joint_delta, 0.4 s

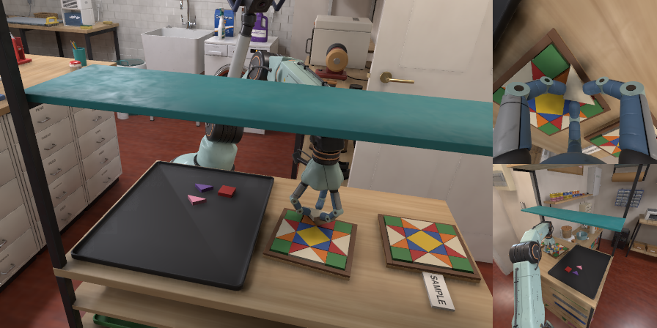R joints 59 30 61 12 82 -77, 340 -487 37, 0 1 -100, 96 29 0, 28, tips 0 -23 133, 20 10 132, -19 10 132. Torso joints 50. Base. Camera 304 -1233 547, -16 87 -47, 98 21 4

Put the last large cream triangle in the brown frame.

R495503498503494455485t500504497i494496496m508497496 B500500500
